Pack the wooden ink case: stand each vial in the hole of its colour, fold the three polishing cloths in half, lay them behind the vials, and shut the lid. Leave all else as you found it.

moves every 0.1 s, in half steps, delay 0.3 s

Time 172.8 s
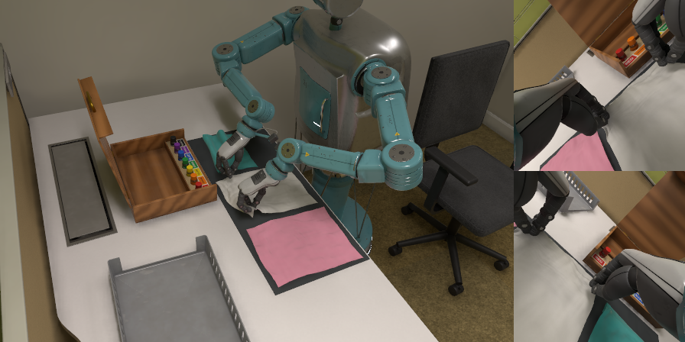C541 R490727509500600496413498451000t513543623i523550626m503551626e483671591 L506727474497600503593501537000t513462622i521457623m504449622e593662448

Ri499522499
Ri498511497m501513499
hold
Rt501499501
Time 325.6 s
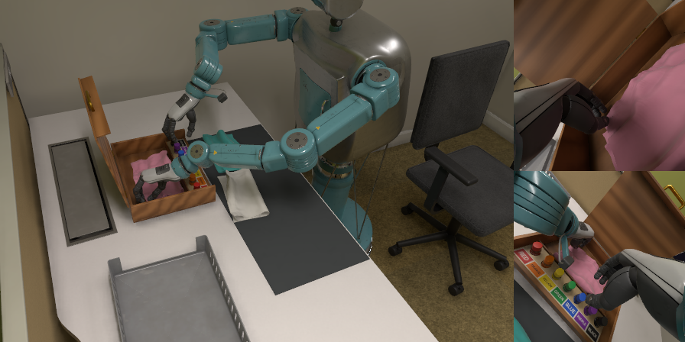C541 R451706527499600501417500444034t515523625i521572625m504571625e469660614 L429732484466593488590536525007t515463623i521441625m504441626e537680480

Lt500509502
Lt500510502
hold
L500498500t500514502i500497500m500497500
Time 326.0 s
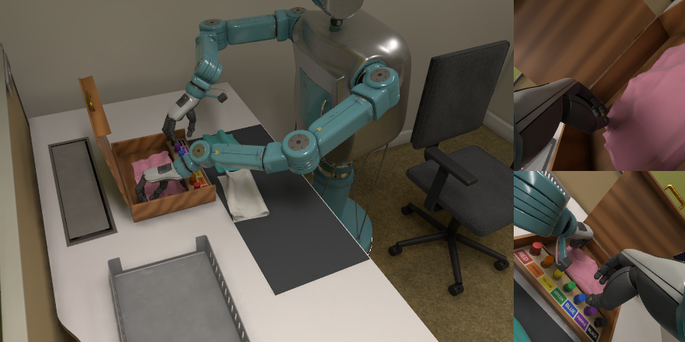C541 R451705527499600501417500444034t515523625i521572625m504571625e469660614 L430732484466593488590536525007t515463624i521441625m504441626e538680479

L503488499501500496500t500521502i500491500m500491500
L507478498502500492500t500524500i500488500m500489500
L515464498504500489500t500519499i500491500
L523454501504500487500t500504499
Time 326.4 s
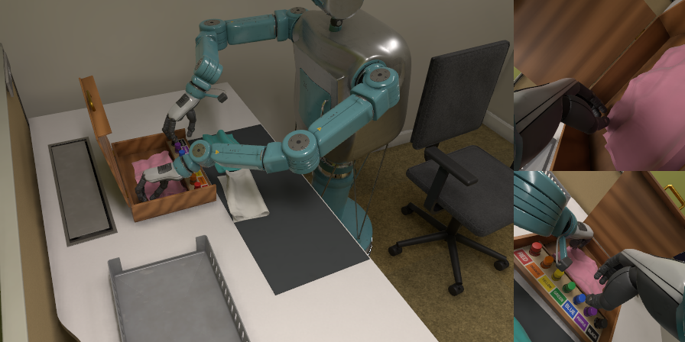C541 R451706527499600501417500444034t515523625i521572625m504571625e469660614 L430732485466593488590536525011t515466624i521440625m504440626e538680479

L529454501505500485500t500493500
L533456502505500485500t500490500
L535458503505500485500t500492500
L539460504505500483500
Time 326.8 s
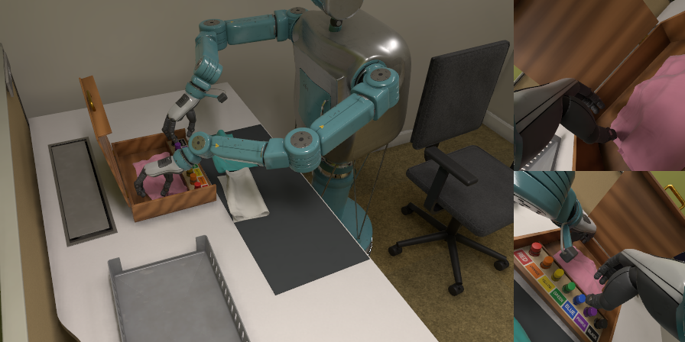C541 R451705527499600501417500444034t515523625i521572625m504571625e469660614 L434724485475596491593527526043t515488624i521429625m504429626e539673474

L539462502505500485500e514466477
L542466501504500487500
L546476500504500489500
L550482501503500490500
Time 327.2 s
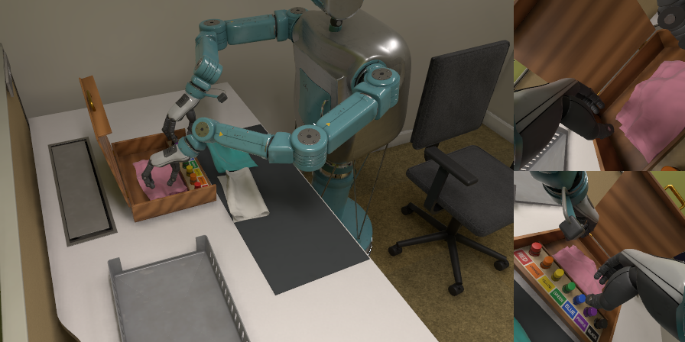C541 R451706527499600501417500444034t515523625i521572625m504571625e469660614 L442716485484599494595517527035t516479625i521429625m504429626e541669470

L552486502503500490500
L552488502502498492500
L552490502502498492500
L551490499502500492500
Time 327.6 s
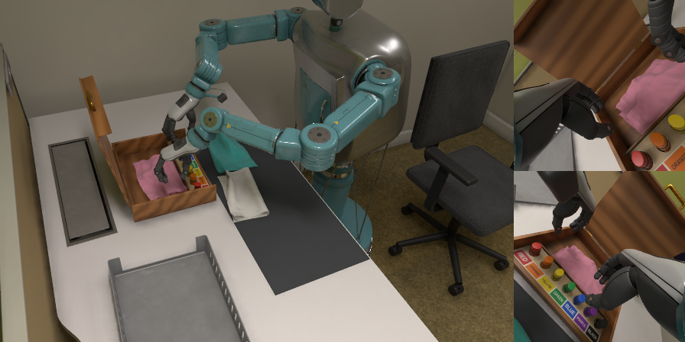C541 R451706527499600501417500444034t515523625i521572625m504571625e469660614 L452711485492600496596509527034t516478625i521429625m504429626e546664464

L546490500502500494500
L540492500502500494500e522486482
L531494501
L523494501501500496500
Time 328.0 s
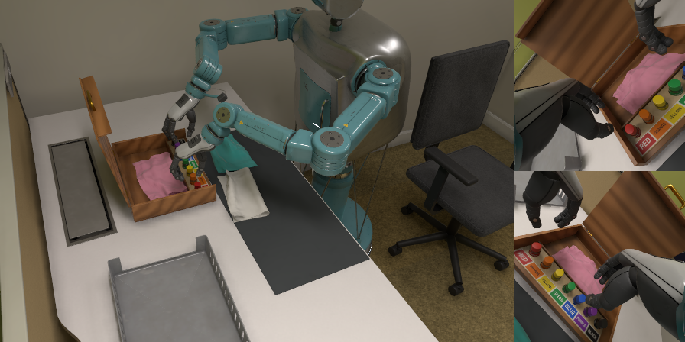C541 R451706527499600501417500444034t515523625i521572625m504571625e469660614 L463708486497600498596503528034t516478625i521429625m504429626e553663459

hold
hold
hold
hold
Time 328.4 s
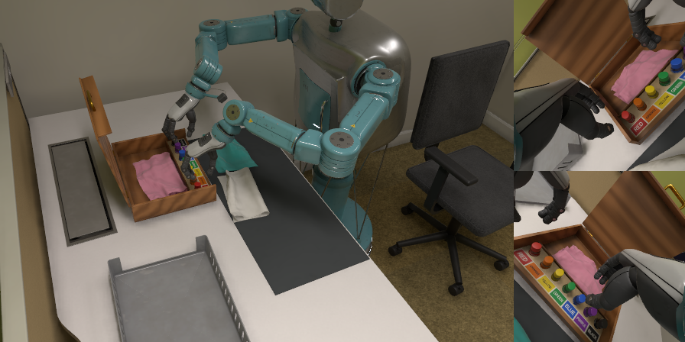C541 R451706527499600501417500444034t515523625i521572625m504571625e469660614 L470707486500600499596500528034t516478625i521429625m504429626e557661456

R503500499 L502500501m500499500
R516502497t500497500i500503500m500503500 L513502498500502500500t500503500i500497500m500496500
R529502494500502500500 L526502496m500497500
R543504490 L538502493500502500500
R550504488500502500500 L544502493500504500500
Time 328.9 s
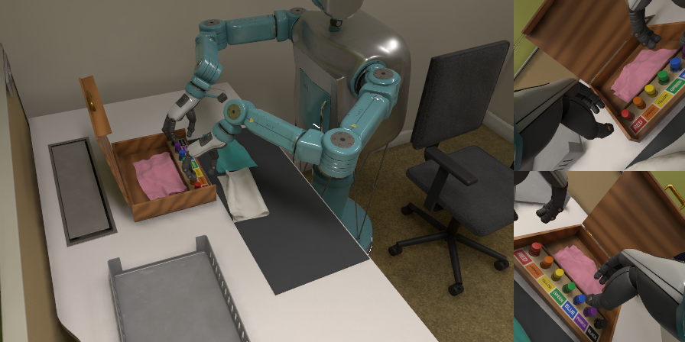C541 R451706527499600501417500444034t515522625i521572625m504571625e469660614 L471706486501600499596500528034t516478625i521428625m504428626e558661455

R554504488500504500500 L547502492500504500500
R556504488 L549504490500504500500
R557506486502504501500 L549504490
R554506488 L549506492500504500500
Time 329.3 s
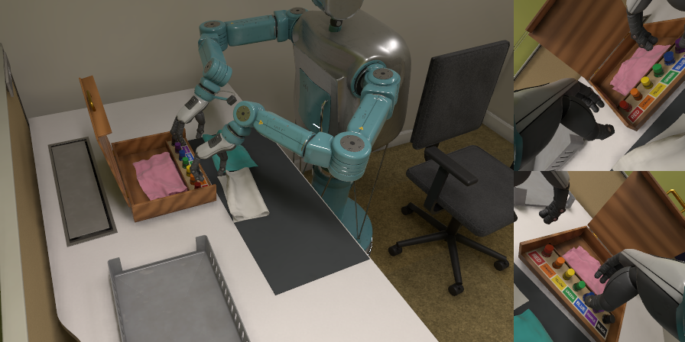C541 R459706525499600501417500445039t515520625i521574625m504574625e470661612 L478707485500600499597500526040t515481625i521426625m504426626e564661453

R556508488500502500500 L548508494
R555512490500502500500 L548512494500504500500
R555514492500504500500 L547514496500504500500
R553516491 L547516496501504498500
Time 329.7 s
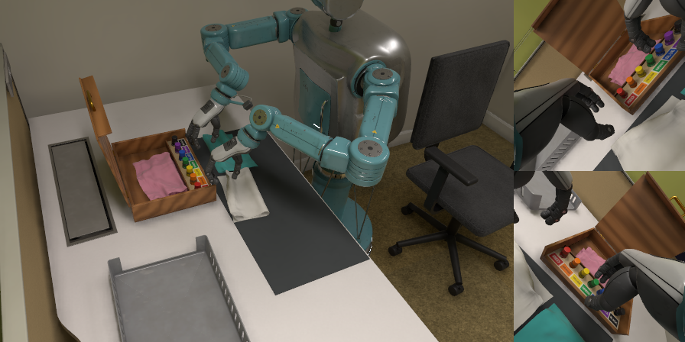C541 R471707523499600502415500447039t515520625i521574625m504574625e472661606 L488708483500600498597501524040t515481625i521426625m504426626e574662449

R553518491500504500500 L547518496501504498500
R554520494 L545518495500506500500
R554520494500502500500 L545520495
R552520493500502500500 L545520497500504500500
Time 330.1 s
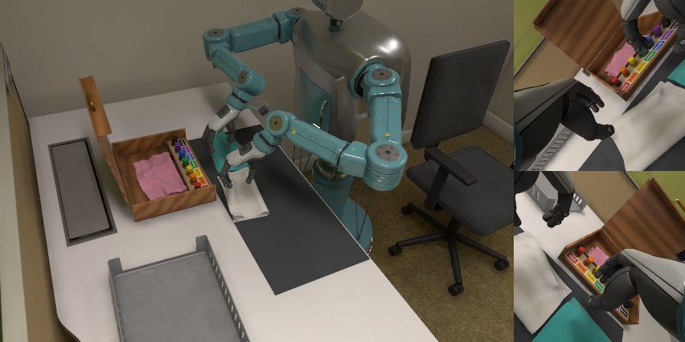C541 R482710521498600501414499449039t515520625i521574625m504574625e474663600 L498710482500600498598500521040t515481625i521426625m504426626e584662447

R550522493500504500500 L542522499500504500500
R546524493 L539524497
R535526496 L528528498500502500500
R523528499 L519528500
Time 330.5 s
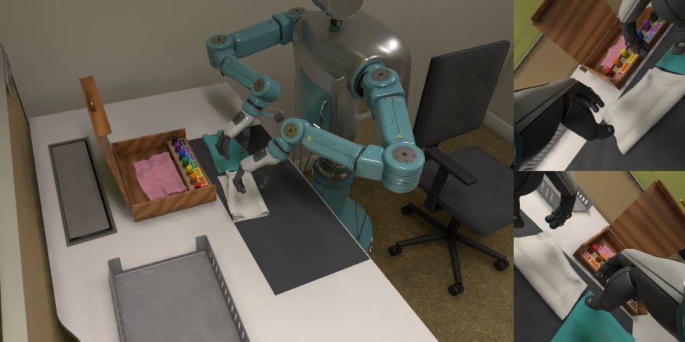C541 R494714519498600501413499451039t515520625i521574625m504574625e478666594 L508715481500600498598501518040t515481625i521426625m504426626e594662446

R515526500 L510524501
R509520499 L506518500e502498501
R504512499 L503510499
hold
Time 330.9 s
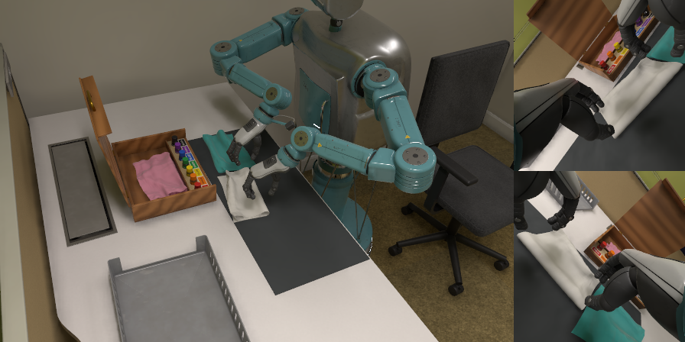C541 R502720518498600501412499452039t515520625i521574625m504574625e481670589 L514720481499600498599501516040t515481625i521426625m504426626e600663446

L500500500
hold
L500502500
R500510500499502502500 L500510500
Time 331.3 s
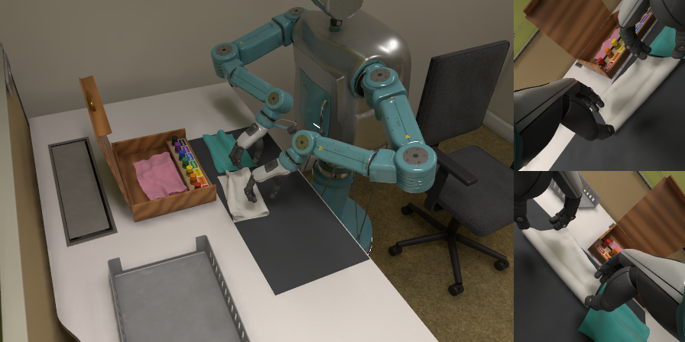C541 R503723518498600501412499452039t515520625i521574625m504574625e482671589 L515723481499600498599501516040t515481625i521426625m504426626e601663446

R500520500 L499520502499500502500
R502524501499500504500 L499524502499500504500
R502524501499500504500e506522502 L501526503499500504500
R502526501499500504500e510530503 L502526501499500504500
R500526500e510528503 L500526500499500504500
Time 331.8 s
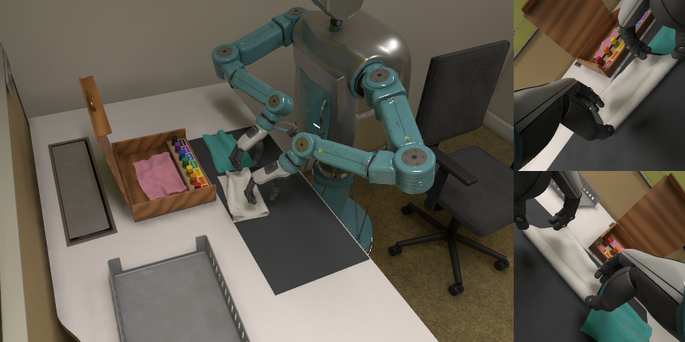C541 R503725518497600501412498453039t515520625i521574625m504574625e482672589 L515725481499600498599502516040t515481625i521426625m504426626e601663446

R501522498499500504500e508520500 L499522502
R501520498 L499520502499500502500
R502512501 L500512500
L500504500499500502500
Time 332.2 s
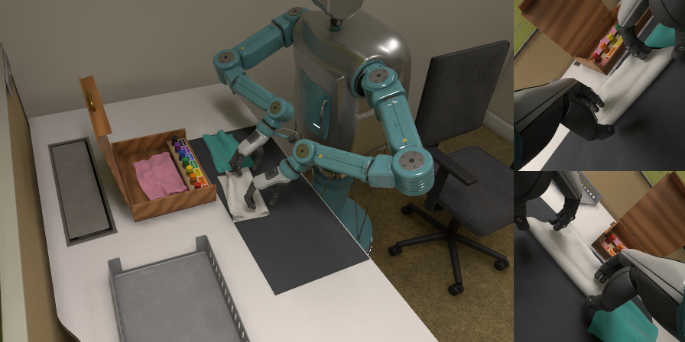C541 R503731518495600500412495453039t515520625i521574625m504574625e484677589 L515731481496600497599505516040t515481625i521426625m504426626e601666447

R500500500
hold
L500500500
R500502500 L500502500
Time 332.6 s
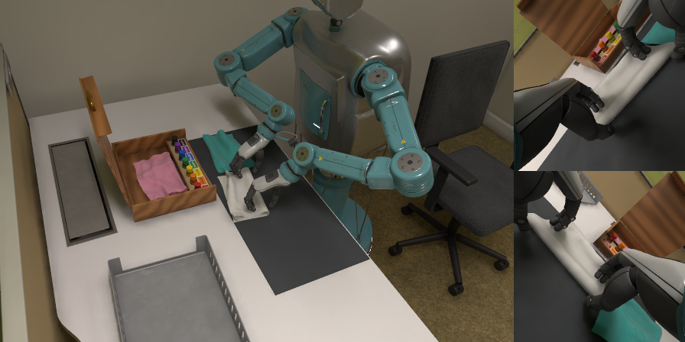C541 R503733518494600500412494453039t515520625i521574625m504574625e485679589 L515733481495600497599506516040t515481625i521426625m504426626e601667447

L500504500
R500504500 L500506500
R500504500 L500506500
R500504500 L500506500
R500504500 L500506500
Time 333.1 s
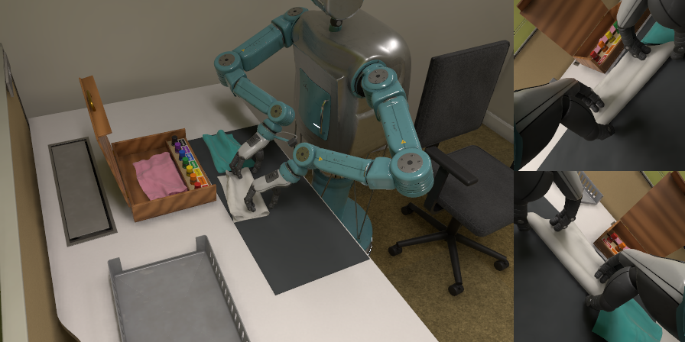C541 R503733518494600500412494453039t515520625i521574625m504574625e485679589 L515733481494600496599506516040t515481625i521426625m504426626e601667447

R500504500 L500506500
hold
hold
hold
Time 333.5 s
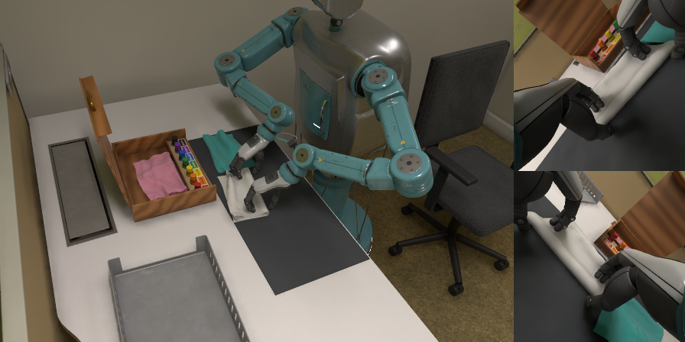C541 R503734518494600500412494453039t515520625i521574625m504574625e485679589 L515734481494600497599506516040t515481625i521426625m504426626e601667447

Rt500507500i500496500m500495500 Lt500494500i500505500m500506500
hold
Ri500496500m500495500 Lt500494500i500505500m500506500
Rt500505500i500496500m500495500 Lt500493500i500505500m500506500
Rt500505500i500496500m500495500 Li500505500m500506500
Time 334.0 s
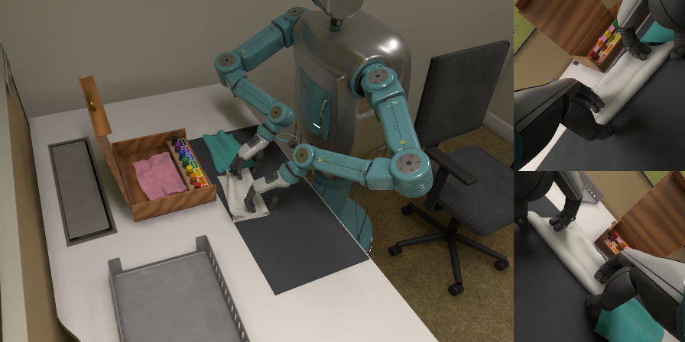C541 R503734518494600500412494453034t515523625i521572625m504572625e485679589 L515734481495600497599506516037t515480625i521428625m504429626e600667447

R498502499t500505500i500496500m500495500 L499504497t500492500i500505500m500506500
R498504499t500505500i500496500m500495500 L499504497t501491499i500505500m500506499
R498506499t500505500i500496500m500495500 Lt500490499i500505500m500506500
Rt500506499i500496500m500495500 Lt500491499i500505500m500506500
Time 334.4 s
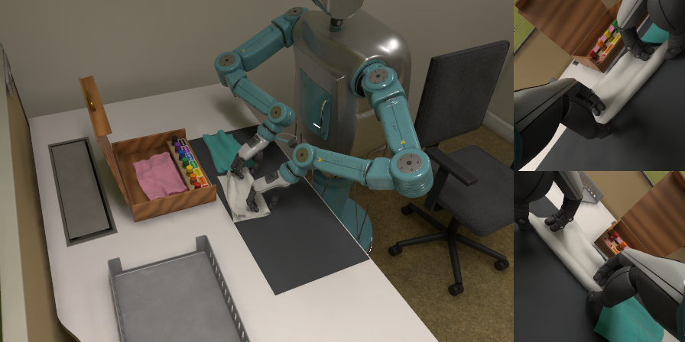C541 R503734518494600500412494453022t515530625i521567625m504565625e485679589 L515734482495600497599505516029t515479625i521434625m504437626e600667447

Rt500507499i500496500m500495500 Li500506500m500505500
Rt501507499i500496500m500495500 Lt500493500i500506500m500506500
R498504499i500496500m500495500 Lt501493500i500506500m500506500
Rt501506500i500496500m500495500 Lt501493500i500506500m500506500
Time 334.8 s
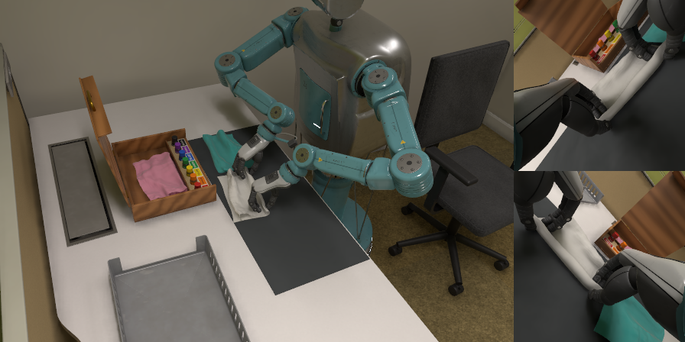C541 R503734518494600499412494453014t515532625i521563625m504559625e485679589 L515734481495600497599506516014t515472625i521441626m504444626e600667447

Rt500506500i500495500m500494500 L499506497t501490499i500506499m500506499
Rt500507499i500495500m500494499 Lt500491499i500507498
Rt500509499i500495500m500494499 L500504500t500490499
R497504501i500495500 Lt500491498i500501499m500502499
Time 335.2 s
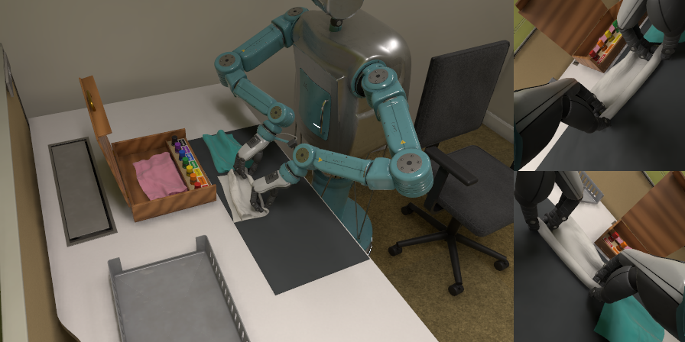C541 R503734518494600500412494453005t515536625i521558625m504554626e485679589 L515734481495600497599506516003t515467626i521447626m504450626e601667447

Rt501505498i500494499m500498499 Lt502481494i499509497m501506497
Ri500493498 Lt503469487i497517493m501510495
Rt501513496i499494498m500495498 Lt504463482i497522489m501513493
Rt502525491i498488495m501491496 L501506496t503463482i496522489
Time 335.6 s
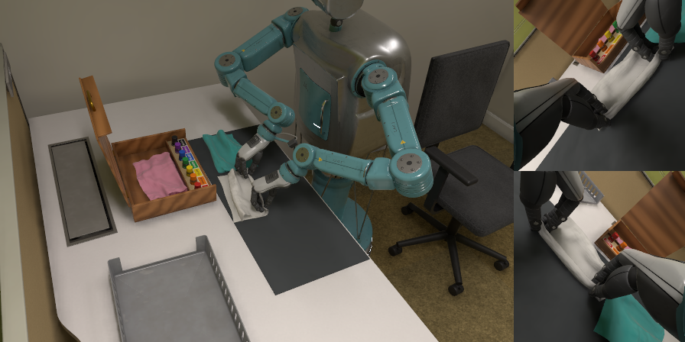C541 R503734518494600499412494453000t514537626i522554626m504551627e485679589 L515734481495600497599506516000t515465626i522450625m504451626e601667447

Rt504536484i497481491m501488494
Rt505538482i498479489m501487493
hold
hold
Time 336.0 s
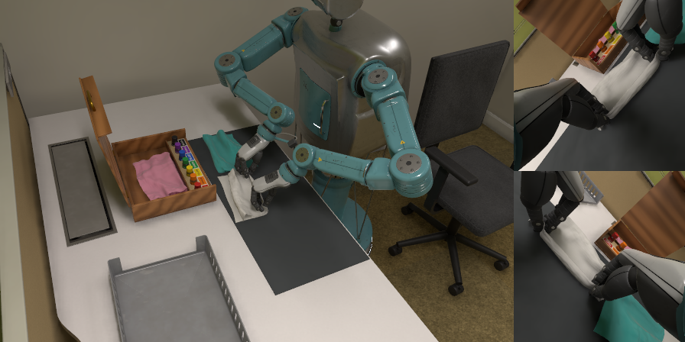C541 R503734518494600499412494453000t515538626i521551626m504550626e485679589 L515734482494600497599506515000t515462626i521451625m505453626e600668447

R497506501
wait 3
R498504499
hold
hold
R497506501
hold
R497504501
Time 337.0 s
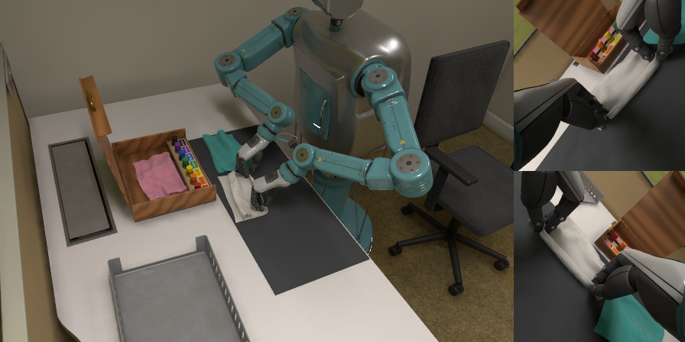C541 R503734518494600499412494453000t516539625i521551626m508549626e485679589 L515734482494600497599506515000t515462626i521451625m505453626e600668447

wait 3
R497506501
L502504494
hold
hold
R496490499e501506503 L499492496
R496476499e499500502 L499478496
R496466499e496490501 L497466495
R496462499 L497462497501498498500
R494462498 L494462498
R492462498 L492464498
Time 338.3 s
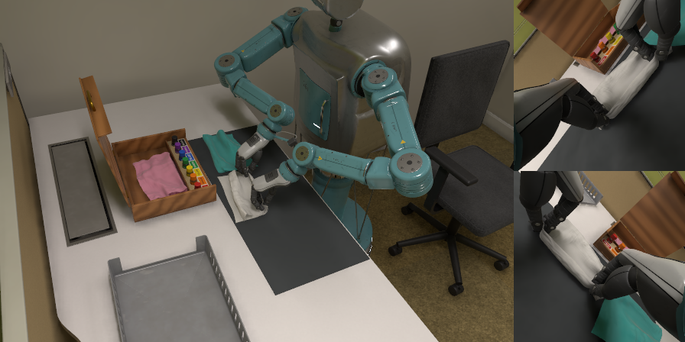C541 R503732518494600500412494453000t516539625i521551626m508549626e485680589 L515732482495600497599506516000t515462625i521451625m505453626e601667447

R490464499501498498500 L492464500
R490464499 L492464500499498497500
R488464498501498498500 L492464500
R485464500e486466504 L491464501501498498500
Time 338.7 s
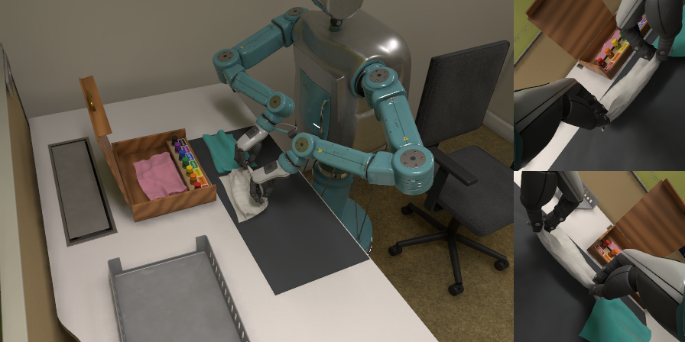C541 R502724517494600500412494453000t516539625i521551626m508550626e484676589 L514724481495600497598505517000t515462625i521451625m505453626e600664447

R485464500500496500500e486456504 L489464501
R485464500e486450504 L489464501500498500500
R487464500501498498500e488446505 L489466501500496500500
R485466500501498498500e487448507 L487466500
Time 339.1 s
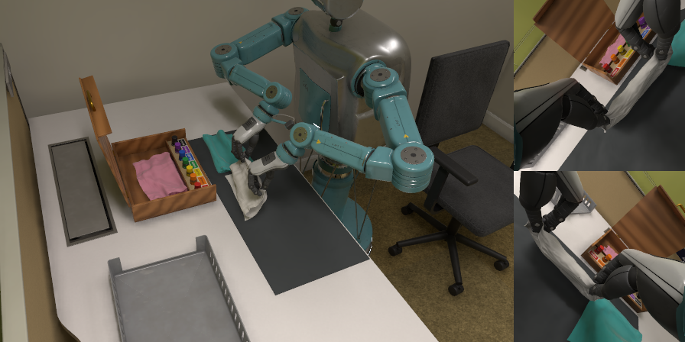C541 R499716517495600500413495452000t516539625i521551626m508550626e481670589 L512716481497600497598504518000t515462625i521451625m505453626e598662446

R482466503e488460511 L487466502501498498500
R482468505500496500500 L486468506501498498500
R479468508 L482468509500496500500
R476470511501498498500 L479470512500496500500
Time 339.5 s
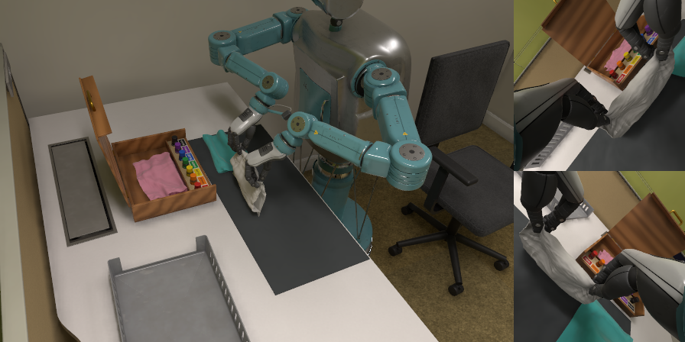C541 R496708517495600500414496450000t516539625i521551626m508550626e479659590 L509709481497600497598504520000t515462625i521451625m505453626e596660446

R474474515501498498500 L478474516500496500500
R474478517500498500500 L478478518
R473480519500496500500 L477480520500498500500
R473482519 L477480520500496500500
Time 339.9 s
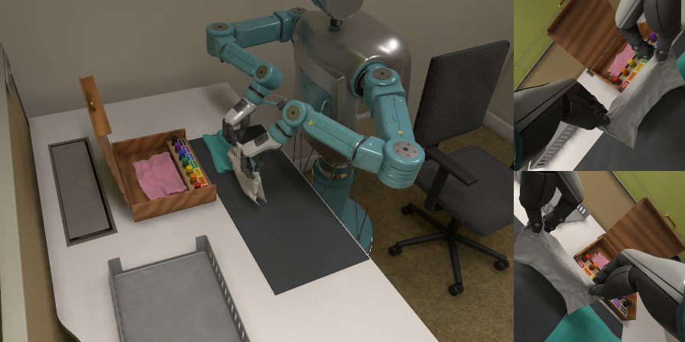C541 R492701519496600500415496448000t516539625i521551626m508550626e476654594 L506702483498600497597503522000t515462625i521451625m505453626e590659446

R473482521500498500500 L476482522e458488508
R473480519500498500500 L476482522500498500500
R473480519 L474482521500498500500
R473482521500498500500 L475482519500496500500
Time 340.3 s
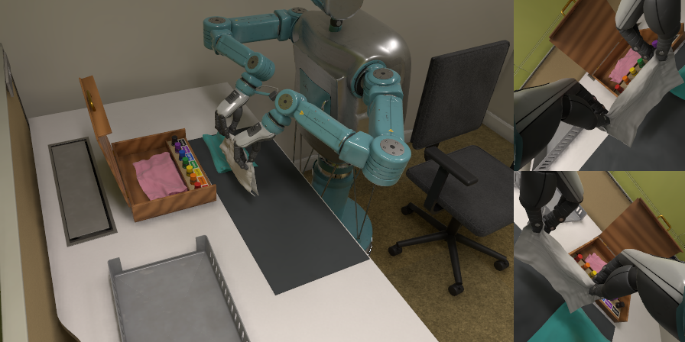C541 R486697522496600500416497446000t516539625i521551626m508550626e473652600 L501697487498600497597503524000t515462625i521451625m505453626e581658447

R473482521 L477482520
R473482519500498500500 L479482521500498500500
R479484514500498500500 L482486517500498500500
R484490512 L486490512
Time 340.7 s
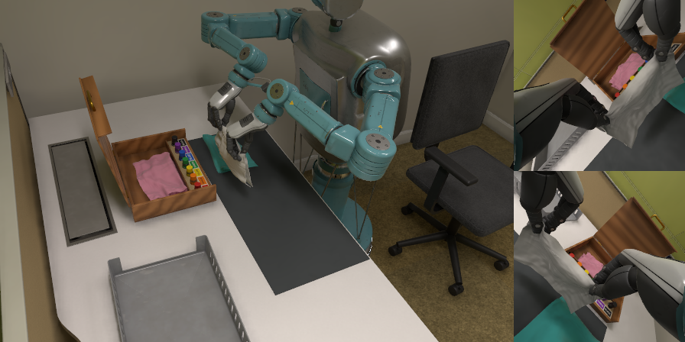C541 R480693527496600500416497445000t516539625i521551626m508550626e471650607 L496693492498600497596503526000t515462625i521451625m505453626e573656449

R492496506 L494494506
L497498501
L500500500
R500500500
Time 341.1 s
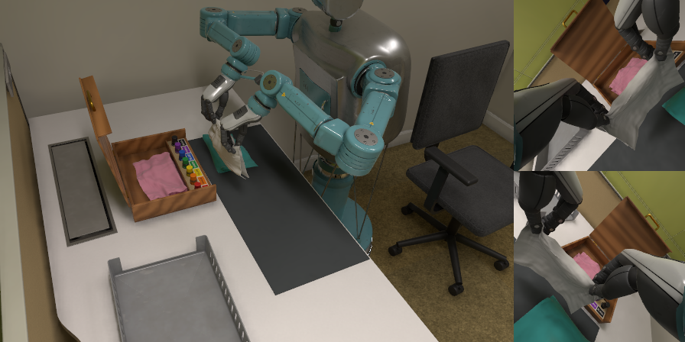C541 R476690530496600500417497444000t516539625i521551626m508550626e470648612 L492690496498600497596503528000t515462625i521451625m505453626e566655451

hold
hold
hold
Lm501511493
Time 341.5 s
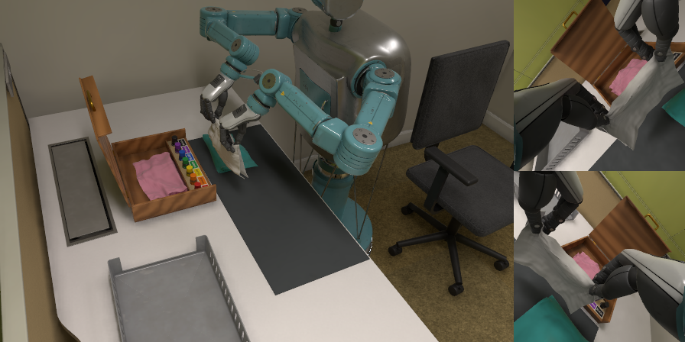C541 R476690530496600500417497444000t516539625i521551626m508550626e469648612 L491690496498600497596503528000t515462625i521451625m505453626e566655451

hold
hold
hold
hold
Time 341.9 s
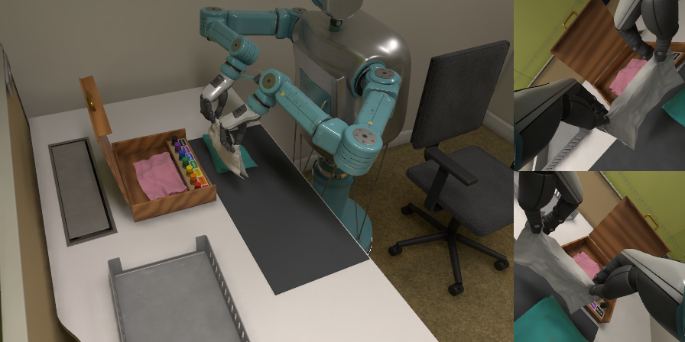C541 R476690530496600500417497444000t516539625i521551626m508550626e469648612 L491690496498600497596503528000t515461625i521450625m504453625e566655451

hold
hold
hold
hold
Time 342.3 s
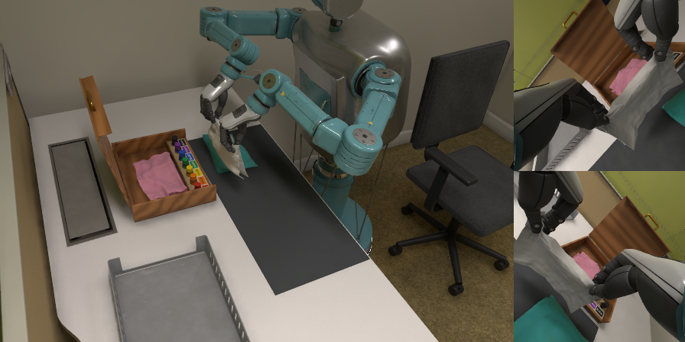C541 R476690530496600500417497444000t516539625i521551626m508550626e469648612 L491690496498600497596503528000t514461625i521451625m503454625e566655451

hold
hold
hold
hold
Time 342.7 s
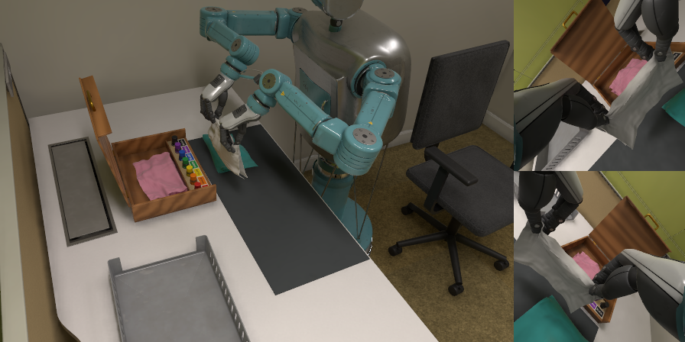C541 R476690530496600500417497444000t516539625i521551626m508550626e469648612 L491690496498600497596503528000t514461625i521451625m503454625e566655451

hold
hold
hold
R484498503500498500500 L485498502
